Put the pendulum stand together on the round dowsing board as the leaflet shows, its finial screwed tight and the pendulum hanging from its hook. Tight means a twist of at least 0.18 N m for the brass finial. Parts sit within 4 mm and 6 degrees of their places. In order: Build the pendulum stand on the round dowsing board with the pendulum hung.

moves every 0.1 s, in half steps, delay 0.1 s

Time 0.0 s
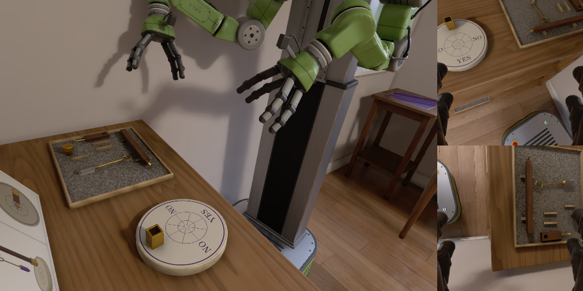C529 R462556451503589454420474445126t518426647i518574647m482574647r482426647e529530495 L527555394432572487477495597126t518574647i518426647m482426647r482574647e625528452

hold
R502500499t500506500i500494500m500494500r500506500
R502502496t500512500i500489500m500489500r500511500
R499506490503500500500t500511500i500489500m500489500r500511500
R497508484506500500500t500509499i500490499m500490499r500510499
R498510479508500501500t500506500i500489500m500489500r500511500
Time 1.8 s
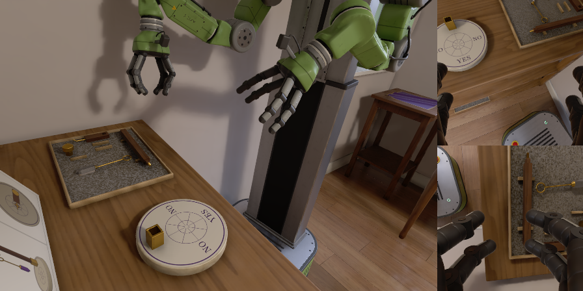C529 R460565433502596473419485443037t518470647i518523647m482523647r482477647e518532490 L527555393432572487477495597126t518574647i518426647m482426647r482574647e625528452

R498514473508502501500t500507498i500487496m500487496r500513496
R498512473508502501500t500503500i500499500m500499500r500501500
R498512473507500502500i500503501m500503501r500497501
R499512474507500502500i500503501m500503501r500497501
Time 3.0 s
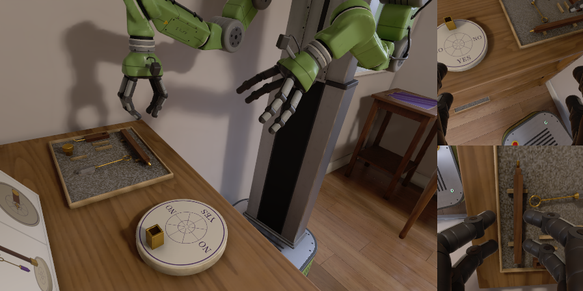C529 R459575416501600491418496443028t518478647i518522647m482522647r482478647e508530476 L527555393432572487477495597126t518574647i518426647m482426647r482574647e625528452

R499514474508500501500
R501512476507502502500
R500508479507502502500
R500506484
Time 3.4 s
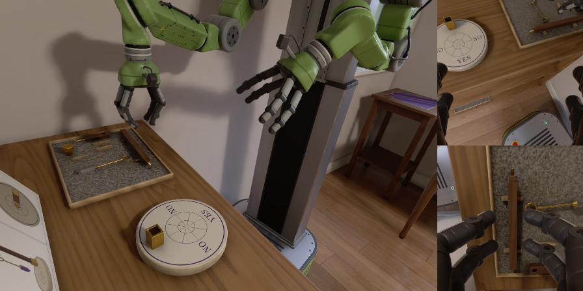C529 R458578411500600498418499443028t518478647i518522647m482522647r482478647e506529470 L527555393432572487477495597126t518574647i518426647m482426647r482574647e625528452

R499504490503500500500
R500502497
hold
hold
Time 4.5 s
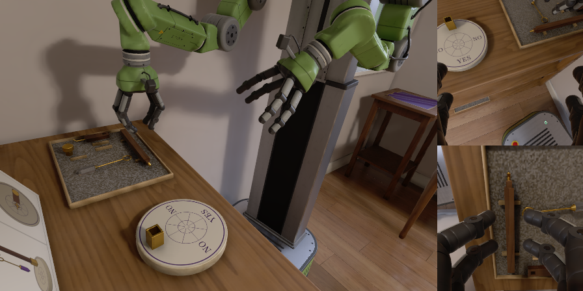C529 R458579409500600500418500443028t518478647i518522647m482522647r482478647e505528469 L527555393432572487477495597126t518574647i518426647m482426647r482574647e625528452

R496506508
R490516516
R482530531
R475544542
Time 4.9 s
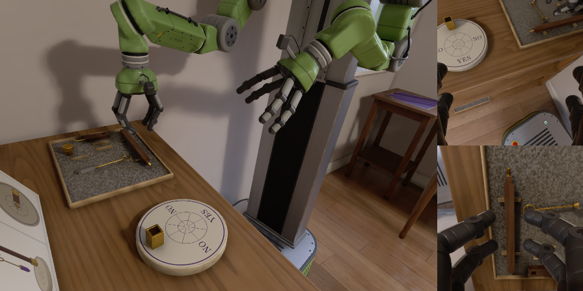C529 R456582412500600500418500443028t518478647i518522647m482522647r482478647e505529471 L527555393432572487477495597126t518574647i518426647m482426647r482574647e625528452

R472550547
R473548546
R478536536
R488522523
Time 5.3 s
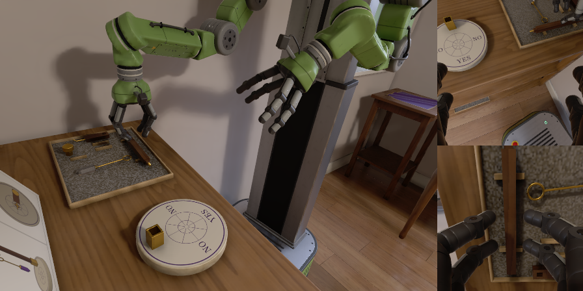C529 R450592421501600500417500443028t518478647i518522647m482522647r482478647e505532475 L527555393432572487477495597126t518574647i518426647m482426647r482574647e625528452

R496510511
hold
R501498502
hold
hold
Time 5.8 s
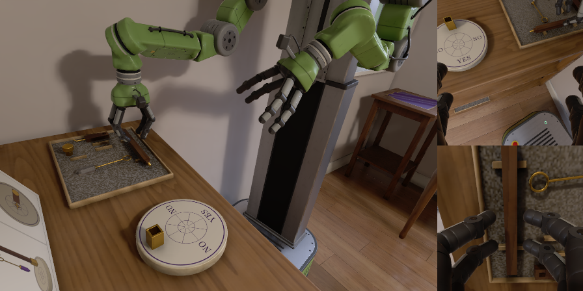C529 R449594422500600500417500443028t518478647i518522647m482522647r482478647e505533476 L527555393432572487477495597126t518574647i518426647m482426647r482574647e625528452

R500502500
R500508500
R500516500500502500500
R502522499
R501524502
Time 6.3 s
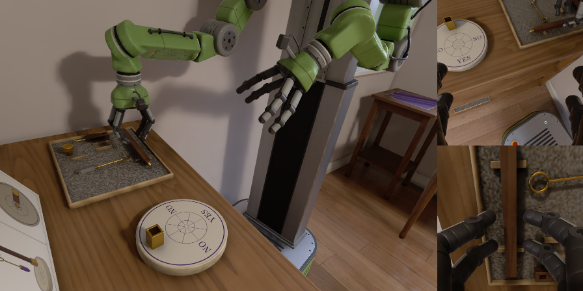C529 R449596422500600500417500444028t518478647i518522647m482522647r482478647e505533475 L527555393432572487477495597126t518574647i518426647m482426647r482574647e625528452

R501522502
R501516502
R501510502
hold
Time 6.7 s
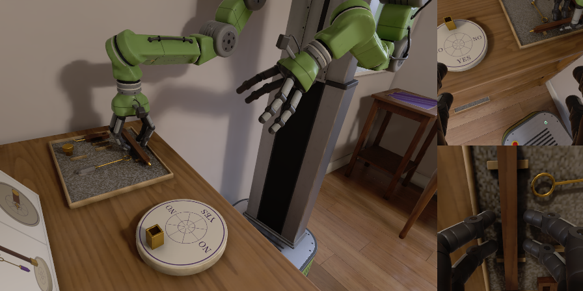C529 R449601422500600500417500444028t518478647i518522647m482522647r482478647e505534475 L527555393432572487477495597126t518574647i518426647m482426647r482574647e625528452

hold
hold
Rt500505500i500495500m500495500r500505500
hold
Rt500505500i500495500m500495500r500505500
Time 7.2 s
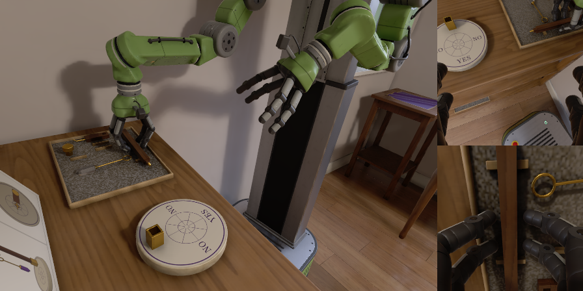C529 R449601422500600500417500444023t518481647i518520647m482520647r482480647e505534475 L527555393432572487477495597126t518574647i518426647m482426647r482574647e625528452

Rt500505500i500495500m500495500r500505500
Rt500505500i500495500m500495500r500505500
Rt500505500i500495500m500495500r500505500
Rt500501500i500498500m500499500r500501500
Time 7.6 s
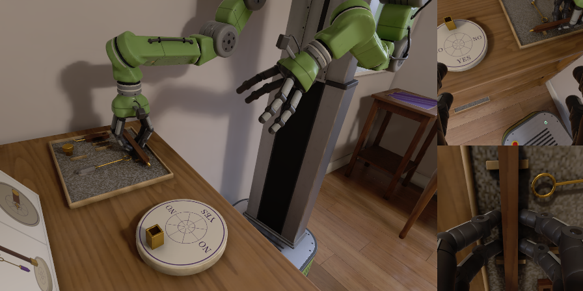C529 R449601422500600500417500444013t518486647i518515647m482515647r482485647e505534475 L527555393432572487477495597126t518574647i518426647m482426647r482574647e625528452

Rt500511495i500484493m500484493r500515493
Rt500521489i500470484m500470484r500529484
Rt500528484i500461475m500462475r500538475
Rt500526485r500537477
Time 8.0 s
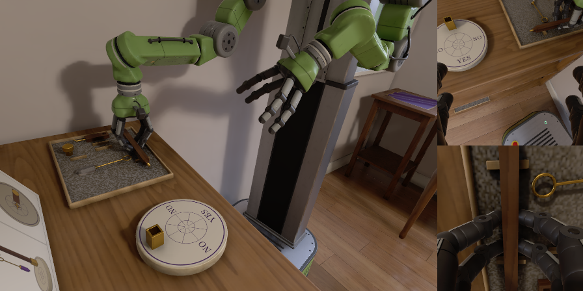C529 R449601422500600500417500444009t518488646i518513646m482513646r482487646e505534475 L527555393432572487477495597126t518574647i518426647m482426647r482574647e625528452

Rm500463477
R503496500
R503490500
R501480502
R500468500
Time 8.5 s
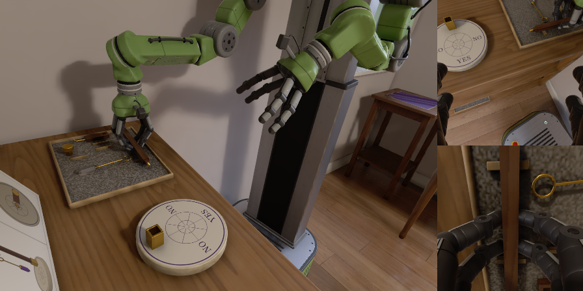C529 R449600422500600500417500444009t518488646i518513646m482513646r482488646e505534475 L527555393432572487477495597126t518574647i518426647m482426647r482574647e625528452

R500462500
R500460500e499500498
R501466502
R501476502
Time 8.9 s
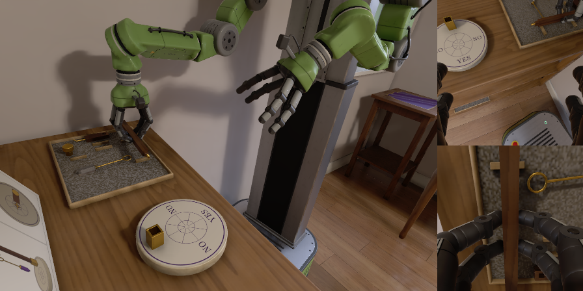C529 R449592422500600500417500444009t518488646i518513646m482513646r482488646e505533475 L527555393432572487477495597126t518574647i518426647m482426647r482574647e624529452

R501486502
hold
hold
hold
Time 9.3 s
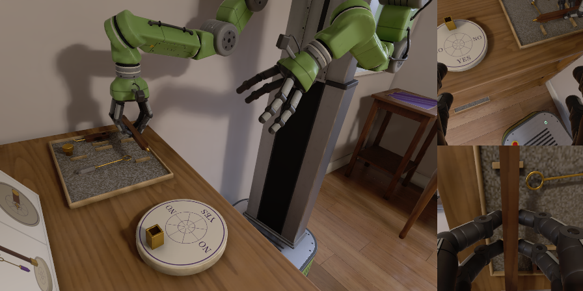C529 R449590422500600500417500444009t518488646i518513646m482513646r482488646e505533475 L527555393432572487477495597126t518574647i518426647m482426647r482574647e624529452

R503492497497500500500
R504484492492500496500
R506472485486498493500
R506464476480498488500
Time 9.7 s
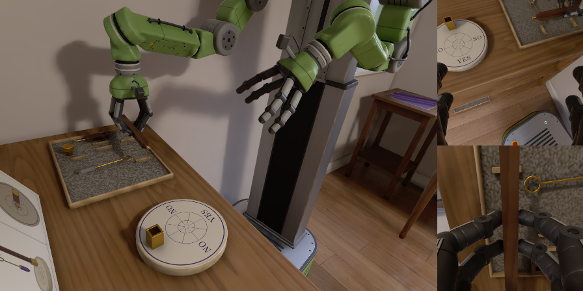C529 R450587420503600495417499444009t518488646i518513646m482513646r482488646e505532475 L527555393432572487477495597126t518574647i518426647m482426647r482574647e624529452

R509454467470500483500
R514448457462502477500
R519444448454502473500
R522446439450504472500
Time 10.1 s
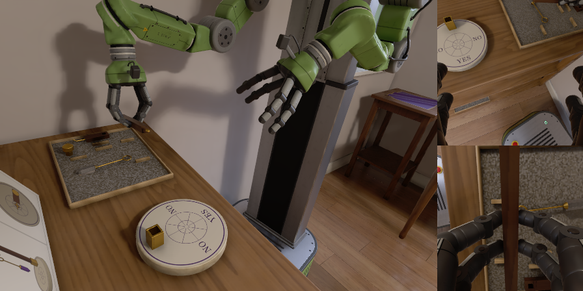C529 R453576410517594469417497445009t518488646i518513646m482513646r482488646e502530476 L527555393432572487477495597126t518574647i518426647m482426647r482574647e624529452

R527450436450504469500
R530452430450504466500
R530452427455502468500
R530450427457502471500
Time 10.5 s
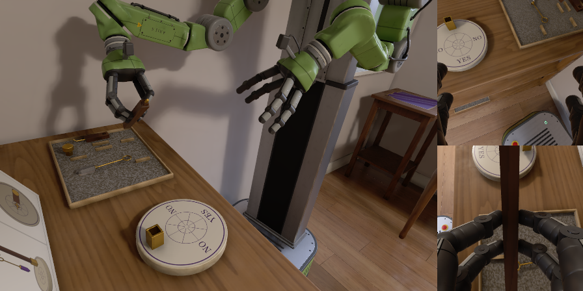C529 R459566395535572439415498448009t518488646i518513646m482513646r482488646e500530476 L527555393432572487477495597126t518574647i518426647m482426647r482574647e624529452

R528442427458502472500
R527438430457500474500
R523430431455500475500
R521428435457502474500
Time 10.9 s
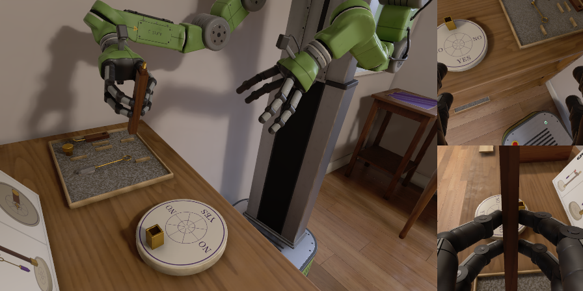C529 R464552379546542422414498449009t518488646i518513646m482513646r482488646e497529474 L527555393432572487477495597126t518574647i518426647m482426647r482574647e624529452

R519428442458504475500i500462475r500535478
R517432449459504477500
R515444459466504481500
R513456468473504483500
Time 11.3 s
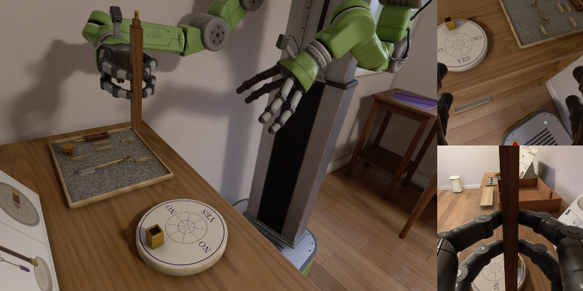C529 R468537367548511413413499451009t518488646i518513646m482513646r482488646e497529471 L527555393432572487477495597126t518574647i518426647m482426647r482574647e624529452

R510472478481502490500
R510482487488500495500
hold
R503496500499502498500
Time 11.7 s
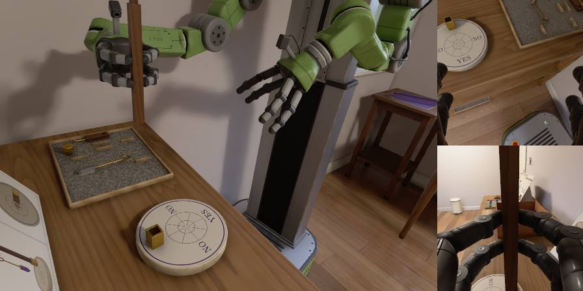C529 R469532363548501412412498452009t518488646i518513646m482513646r482488646e497529469 L527555393432572487477495597126t518574647i518426647m482426647r482574647e625529452

hold
hold
B500500501
B503499511
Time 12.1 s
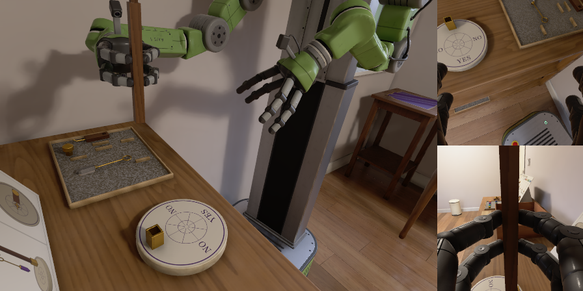C529 R469532363548500412412499452009t518488646i518513646m482513646r482488646e497529470 L527555393432572487477495597126t518574647i518426647m482426647r482574647e625529452

B507497528
B510496543
L499500498 B512495548
B510496542
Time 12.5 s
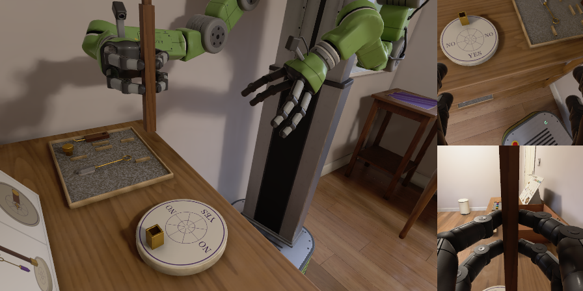C529 R478532351557500418418499443009t518488646i518513646m482513646r482488646e494529460 L532555387434572480466495594126t518574647i518426647m482426647r482574647e623529456

B506497527
hold
hold
hold
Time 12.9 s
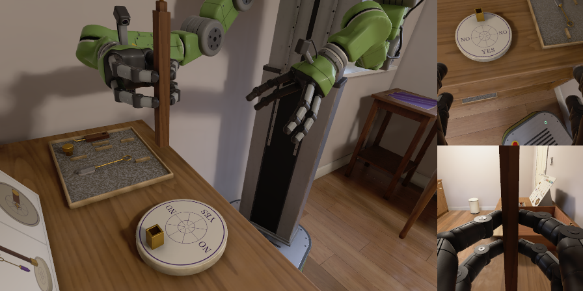C529 R482532346561500420420499439009t518488646i518513646m482513646r482488646e494530456 L535555385435572477462495592126t518574647i518426647m482426647r482574647e622528458

hold
hold
R497502497
hold
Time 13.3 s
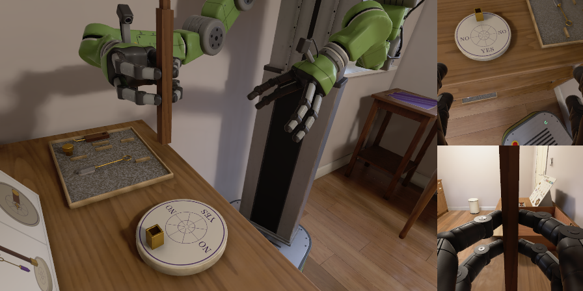C529 R482532346561500420420499439009t518488646i518513646m482513646r482488646e494529456 L535555385435572477462495592126t518574647i518426647m482426647r482574647e622529458

hold
hold
hold
hold
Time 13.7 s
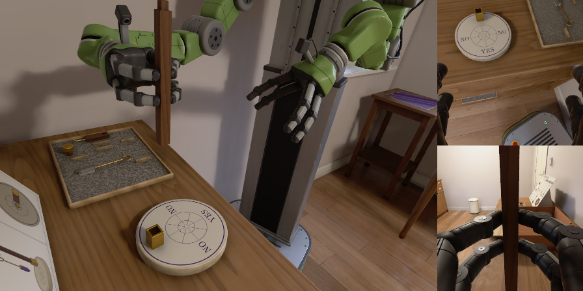C529 R482532346561500420420499439009t518488646i518513646m482513646r482488646e494529456 L535555385435572477462495592126t518574647i518426647m482426647r482574647e622529458

R500506500e499508498 L500506500e499508498
R500520500e499520498 L500520500e499522498
R501534502e500534500 L501534502e500536500
R503544503e500542500 L501544502e501542502
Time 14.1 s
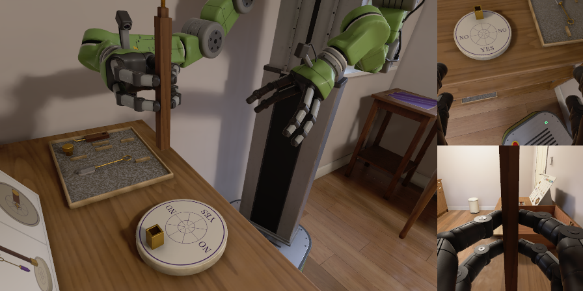C529 R482537346561500420420499439009t518488646i518513646m482513646r482488646e493533455 L535560385435572477462495592126t518574647i518426647m482426647r482574647e622533458

R503552503e500546500 L501554502e501542502
R501548502e500544500 L501550502e501542502
R501542502e499542498 L501542502e500544500
R501542502e500542500 L501540502e500544500
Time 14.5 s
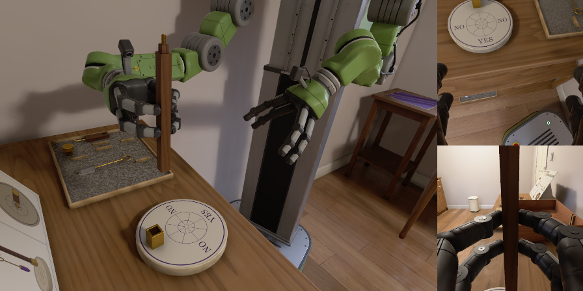C529 R482547346561500420420499439009t518488646i518513646m482513646r482488646e493543455 L535570385435572477462495592126t518574647i518426647m482426647r482574647e622542458

R501542502e500544500 L501542502e500544500
R501542502e500544500 L501542502e500544500
R501540502e500542500 L501540502e500544500
R501540502e500542500 L501540502e500542500
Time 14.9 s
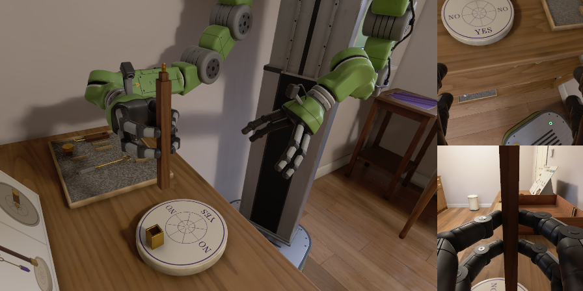C529 R482556346561500420420499439009t518488646i518513646m482513646r482488646e494552456 L535579385435572477462495592126t518574647i518426647m482426647r482574647e622551458

R501540502e500542500 L501542502e500542500
R501534502e500542500 L501536502e499542498
R501522502e500536500 L501522502e497538497
hold
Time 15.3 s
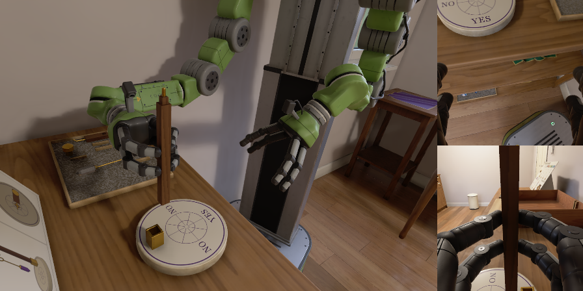C529 R482564346561500420420499439009t518488646i518513646m482513646r482488646e494561456 L535587385435572477462495592126t518574647i518426647m482426647r482574647e622560458

Rr500535479
hold
hold
hold
R498502494504500499500
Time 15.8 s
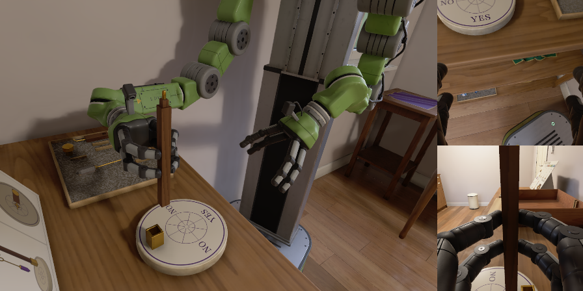C529 R482564346561500420420499439009t518488646i518513646m482513646r482488646e494561455 L535587385435572477462495592126t518574647i518426647m482426647r482574647e622560458

R496506485509498498500
R494508474514498498500
R491512468517498499500
R492512465520498499500
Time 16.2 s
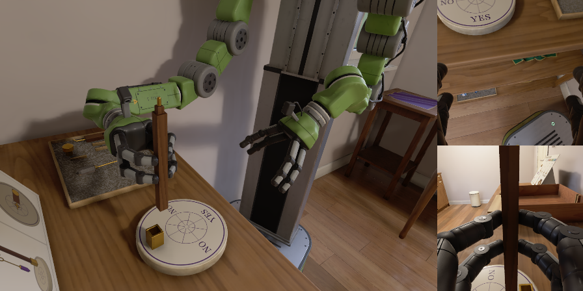C529 R481566342562506421421505439009t518488646i518513646m482513646r482488646e490558450 L535587385435572477462495592126t518574647i518426647m482426647r482574647e622560458

R491512468520498499500
R492512475514500498500
R496516483510500499500
R499518493506500500500
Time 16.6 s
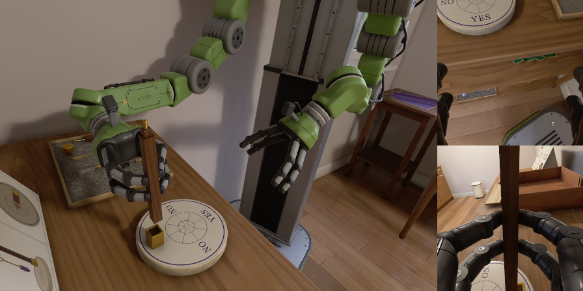C529 R479569335563514423422513439009t518488646i518513646m482513646r482488646e486554444 L535587385435572477462495592126t518574647i518426647m482426647r482574647e622560458

R500516500
R501514502
R501510502 L500500503
R501506502
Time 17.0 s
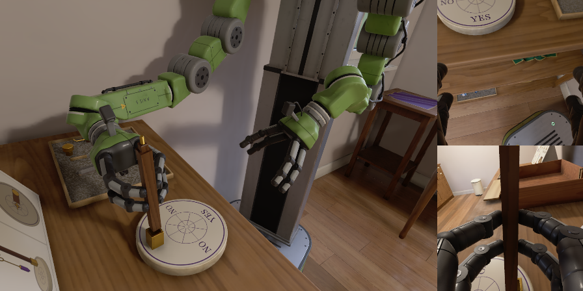C529 R479572335563515424422514439009t518488646i518513646m482513646r482487646e486553443 L535587385435572477462495592126t518574647i518426647m482426647r482574647e622560458

L501500502
hold
hold
hold
R501506502
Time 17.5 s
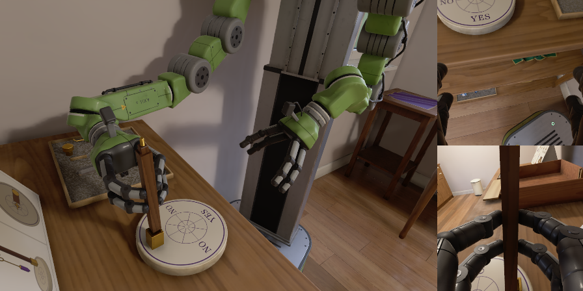C529 R479573335563515424422514439009t519488646i518513646m482513646r482487646e486553443 L535587385435572477462495592126t518574647i518426647m482426647r482574647e622560458

R501508502
R503510503
R501512504
hold
hold
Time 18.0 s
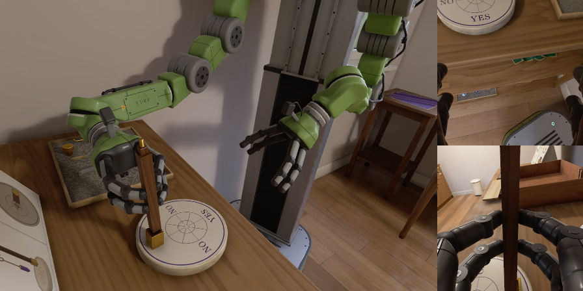C529 R479573334563515423422514439009t519488646i518513646m482512646r482487646e486553443 L535587385435572477462495592126t518574647i518426647m482426647r482574647e622560458

hold
R503508500
R503506495
R504504492i500461474m500464478r500535480
R502504490
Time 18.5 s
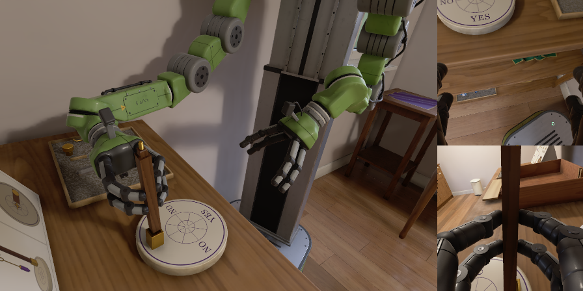C529 R479573333563515424422514439009t519488646i518513646m482512646r482487646e486553442 L535587385435572477462495592126t518574647i518426647m482426647r482574647e622560458

R501504489
R501504489
R500500494493500501500
R501500502488500502500m500466479
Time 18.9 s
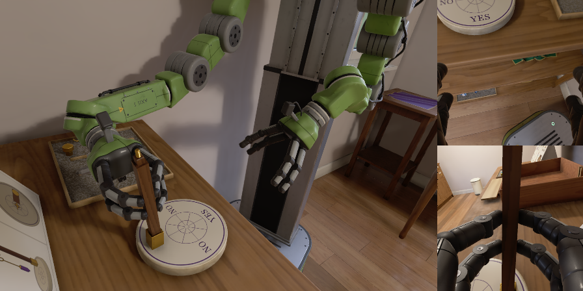C529 R479574332563515424422514439009t519488646i518513646m482511645r482486646e485551440 L535587385435572477462495592126t518574647i518426647m482426647r482574647e622560458

R503502510483502501500
R504504517479502502500m500467480r500537479
R504506520476500502500
R505506522476500502500
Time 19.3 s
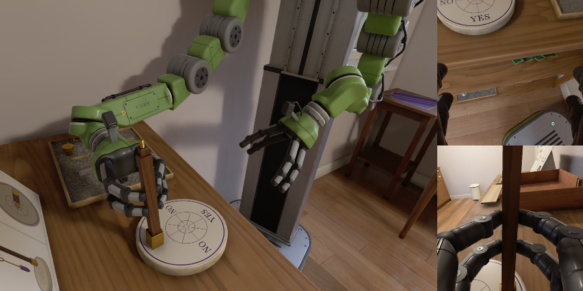C529 R479574335563507422422505438009t519488646i518513646m482511645r482486646e486554443 L535587385435572477462495592126t518574647i518426647m482426647r482574647e622560458

R505508522481500503500
R505508519488500502500
R505502512493500501500
hold
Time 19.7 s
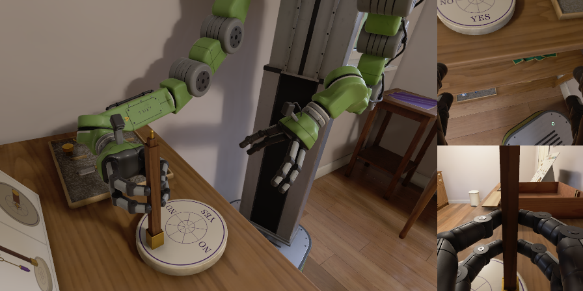C529 R480575338562501422422499438009t519488646i518513646m482512646r482487646e487557446 L535587385435572477462495592126t518574647i518426647m482426647r482574647e622560458

hold
hold
R500500503
R501504502
R501508502
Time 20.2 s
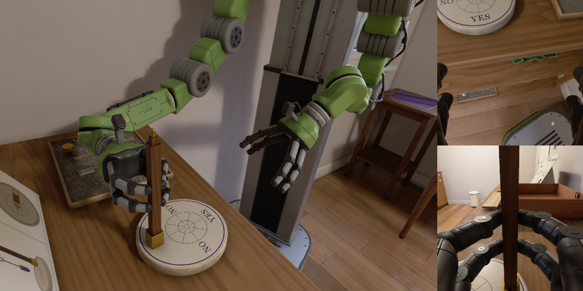C529 R480575338562500422422498438009t519488646i518513646m482512646r482487646e487557446 L535587385435572477462495592126t518574647i518426647m482426647r482574647e622560458

R501510502
R501510502
R501510502
R501510502
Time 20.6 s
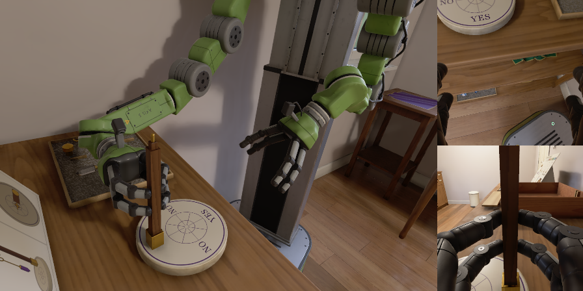C529 R480578338562500422422498438009t519488646i518513646m482512646r482487646e487557445 L535587385435572477462495592126t518574647i518426647m482426647r482574647e622560458

R501510502
R501512502
R501510502
R501506502
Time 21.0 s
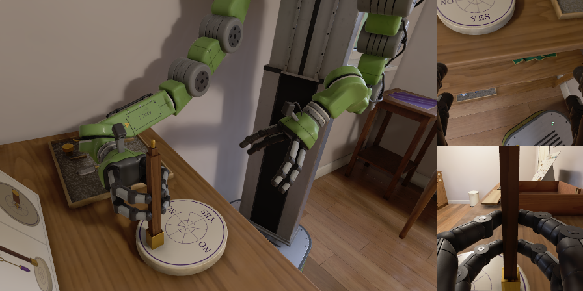C529 R480580338562500422422498438009t519488646i518513646m482512646r482487646e486556445 L535587385435572477462495592126t518574647i518426647m482426647r482574647e622560458

R503506503
hold
R501506502502500499500
hold
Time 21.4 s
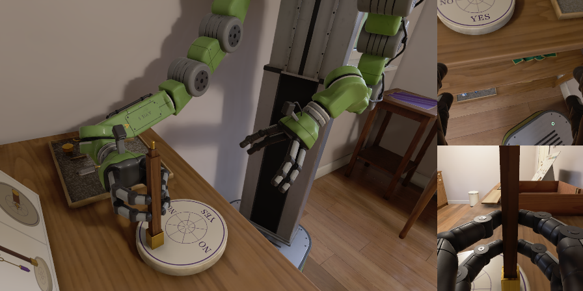C529 R480580338562500422422498438009t519488646i518513646m482512646r482487646e486556444 L535587385435572477462495592126t518574647i518426647m482426647r482574647e622560458

R501500502
hold
R501500502500500500500
hold
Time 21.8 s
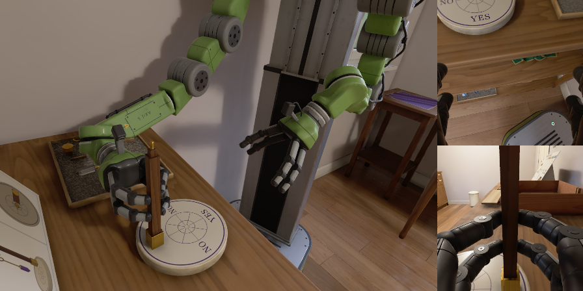C529 R479580338562500422422499438009t519488646i518513646m482512646r482487646e486556444 L535587385435572477462495592126t518574647i518426647m482426647r482574647e622560458

hold
hold
R503500503t500514493i500478489m500481491r500520491
Rt500501500i500499500m500499500r500501500
Rt500499500i500501500m500501500r500499500
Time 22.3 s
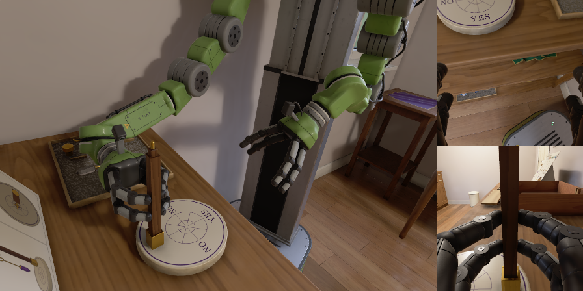C529 R480580338562500422422499438012t519486646i518514647m482514647r482486646e486557445 L535587385435572477462495592126t518574647i518426647m482426647r482574647e622560458

Rt500499500i500501500m500501500r500499500
Rt500498499i500501499m500501499r500498499
Rt500498499i500502499m500501499
Rt500491500i500509500m500509500r500491500
Rt500491501m500510501
Rm500508501
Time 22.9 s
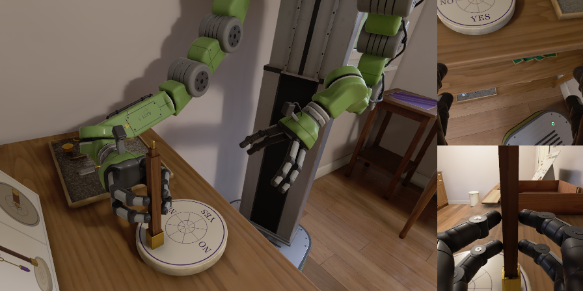C529 R480581338562500422422499438025t519480646i518520646m482520646r482480646e486557445 L535587385435572477462495592126t518574647i518426647m482426647r482574647e622560458

hold
Rm500501500
Rr500499500
R500498503
